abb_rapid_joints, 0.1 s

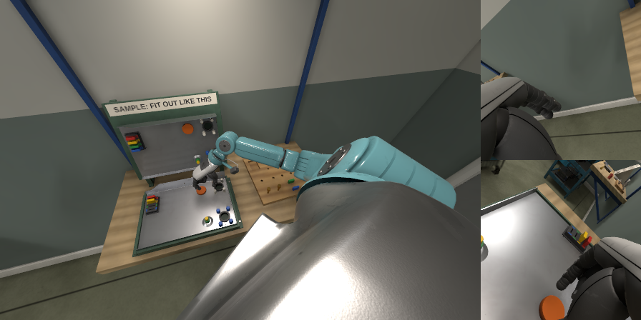R joints 19 45 -23 100 68 -65 -37, 434 -261 87, 0 0 -100, 56 83 0, 27, tips 15 18 124, 15 76 125, 6 44 74. L joints 11 65 -5 144 49 -88 49, 362 302 255, 0 0 -100, -100 0 0, 96, tips 15 12 123, 21 -106 124, 4 -106 125. Torso joints 436. Base. Head -50 46. Camera 84 -62 633, 45 -53 -72, -76 -65 0
T_ROB_R: MoveAbsJ [18.6,44.9,-22.7,100.0,68.5,-65.5,-36.5], vmax, fine, tool0;
T_ROB_R: g_MoveTo 27.2;
T_ROB_R: Set_thumb [15.0,17.7,124.0];
T_ROB_R: Set_index [14.8,76.1,125.1];
T_ROB_R: Set_middle [6.3,43.8,74.4];
T_ROB_L: MoveAbsJ [10.6,65.4,-5.0,143.9,48.7,-88.2,49.1], vmax, fine, tool0;
T_ROB_L: g_MoveTo 96.0;
T_ROB_L: Set_thumb [15.2,12.0,123.1];
T_ROB_L: Set_index [21.2,-105.7,124.2];
T_ROB_L: Set_middle [4.1,-106.2,125.3];
Set_torso [435.7];
Set_base [0.0,0.0,0.0];
Set_head [-49.8,46.0];

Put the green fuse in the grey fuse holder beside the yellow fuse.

T_ROB_R: MoveAbsJ [9.8,52.3,-16.9,103.1,75.4,-62.4,-41.6], vmax, fine, tool0;
T_ROB_R: Set_thumb [15.0,17.8,124.0];
T_ROB_R: Set_index [14.8,75.6,125.1];
T_ROB_R: Set_middle [6.0,43.7,74.1];
T_ROB_L: MoveAbsJ [10.7,65.3,-5.1,143.9,48.7,-88.3,49.2], vmax, fine, tool0;
Set_base [0.2,0.0,0.0];
